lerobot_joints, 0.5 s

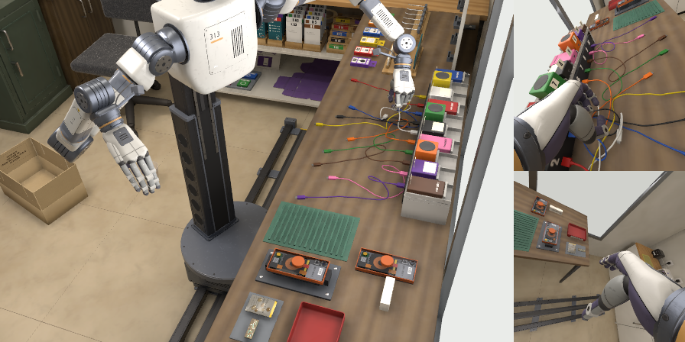R joints -14 59 56 126 75 -102 9, 360 -479 372, 0 0 -100, 100 0 0, 96, tips 15 -12 123, 21 106 124, 4 106 125, -13 107 122, -28 104 102. L joints 55 87 -93 80 147 -44 -79, 395 519 83, -13 -15 -98, -79 61 1, 11, tips 17 -29 106, 17 -66 108, 6 -44 74, -10 -40 66, -22 -39 60. Torso joints 790. Base. Camera 1319 -883 1237, -58 47 -66, 67 74 -6
{"right_j1.pos": -14.0, "right_j2.pos": 58.6, "right_j3.pos": 56.3, "right_j4.pos": 126.1, "right_j5.pos": 74.9, "right_j6.pos": -101.8, "right_j7.pos": 8.9, "right_grip.pos": 100, "right_thumb_x.pos": 15.0, "right_thumb_y.pos": -12.0, "right_thumb_z.pos": 123.1, "right_index_x.pos": 21.1, "right_index_y.pos": 105.7, "right_index_z.pos": 124.2, "right_middle_x.pos": 4.0, "right_middle_y.pos": 106.3, "right_middle_z.pos": 125.3, "right_ring_x.pos": -12.5, "right_ring_y.pos": 106.7, "right_ring_z.pos": 121.6, "right_little_x.pos": -28.1, "right_little_y.pos": 104.4, "right_little_z.pos": 102.2, "left_j1.pos": 54.5, "left_j2.pos": 87.2, "left_j3.pos": -93.1, "left_j4.pos": 79.8, "left_j5.pos": 147.2, "left_j6.pos": -44.4, "left_j7.pos": -78.7, "left_grip.pos": 12, "left_thumb_x.pos": 17.0, "left_thumb_y.pos": -28.6, "left_thumb_z.pos": 106.2, "left_index_x.pos": 17.5, "left_index_y.pos": -65.7, "left_index_z.pos": 107.6, "left_middle_x.pos": 6.3, "left_middle_y.pos": -43.7, "left_middle_z.pos": 74.1, "left_ring_x.pos": -10.1, "left_ring_y.pos": -39.9, "left_ring_z.pos": 65.8, "left_little_x.pos": -21.6, "left_little_y.pos": -39.1, "left_little_z.pos": 59.6, "t1.pos": 790.0, "forward.pos": 0.0, "left.pos": 0.0, "turn_left.pos": 0.0}

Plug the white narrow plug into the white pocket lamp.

{"right_j1.pos": -13.9, "right_j2.pos": 58.8, "right_j3.pos": 56.3, "right_j4.pos": 126.0, "right_j5.pos": 75.0, "right_j6.pos": -101.9, "right_j7.pos": 9.0, "right_grip.pos": 100, "right_thumb_x.pos": 14.9, "right_thumb_y.pos": -12.0, "right_thumb_z.pos": 123.1, "right_index_x.pos": 21.1, "right_index_y.pos": 105.6, "right_index_z.pos": 124.3, "right_middle_x.pos": 3.9, "right_middle_y.pos": 106.3, "right_middle_z.pos": 125.3, "right_ring_x.pos": -12.6, "right_ring_y.pos": 106.7, "right_ring_z.pos": 121.6, "right_little_x.pos": -28.1, "right_little_y.pos": 104.3, "right_little_z.pos": 102.2, "left_j1.pos": 52.5, "left_j2.pos": 75.6, "left_j3.pos": -82.6, "left_j4.pos": 66.9, "left_j5.pos": 128.2, "left_j6.pos": -77.8, "left_j7.pos": -108.6, "left_grip.pos": 11, "left_thumb_x.pos": 16.6, "left_thumb_y.pos": -28.2, "left_thumb_z.pos": 106.3, "left_index_x.pos": 17.6, "left_index_y.pos": -65.8, "left_index_z.pos": 107.5, "left_middle_x.pos": 6.3, "left_middle_y.pos": -43.8, "left_middle_z.pos": 74.3, "left_ring_x.pos": -10.0, "left_ring_y.pos": -40.0, "left_ring_z.pos": 65.9, "left_little_x.pos": -21.3, "left_little_y.pos": -39.1, "left_little_z.pos": 59.7, "t1.pos": 788.7, "forward.pos": 0.0, "left.pos": 0.0, "turn_left.pos": 0.0}
